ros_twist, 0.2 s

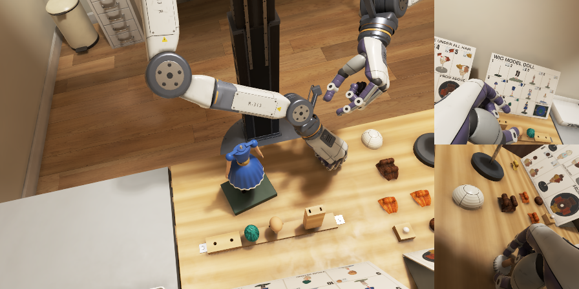R 410 92 15, 0 0 -100, 65 76 0, 17, tips 15 24 124, 15 68 125, 7 44 72, -10 40 64, -21 39 57. L 453 51 329, 21 -79 -57, -97 -26 0, 14, tips 15 -26 124, 15 -68 126, 7 -44 74, -10 -40 66, -21 -39 59. Base. Camera 854 -178 861, -57 -3 -82, 16 97 -15

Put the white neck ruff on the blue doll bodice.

right_twist: {linear: {x: -0.002, y: -0.001, z: 0.058}, angular: {x: 0.00, y: 0.00, z: 0.00}}
right_gripper: {position: 0.002}
right_thumb: {thumb_x: 0.000, thumb_y: 0.000, thumb_z: 0.000}
right_index: {index_x: 0.000, index_y: 0.000, index_z: 0.000}
right_middle: {middle_x: 0.000, middle_y: 0.000, middle_z: -0.009}
right_ring: {ring_x: 0.000, ring_y: 0.000, ring_z: -0.009}
right_little: {little_x: 0.000, little_y: 0.005, little_z: -0.006}
left_twist: {linear: {x: 0.000, y: 0.000, z: 0.000}, angular: {x: 0.00, y: 0.00, z: 0.00}}
left_gripper: {position: 0.014}
left_thumb: {thumb_x: 0.000, thumb_y: 0.000, thumb_z: 0.000}
left_index: {index_x: 0.000, index_y: 0.000, index_z: 0.000}
left_middle: {middle_x: 0.000, middle_y: 0.000, middle_z: 0.000}
left_ring: {ring_x: 0.000, ring_y: 0.000, ring_z: 0.000}
left_little: {little_x: 0.000, little_y: 0.000, little_z: 0.000}
cmd_vel: {linear: {x: 0.000, y: 0.000}, angular: {z: 0.00}}
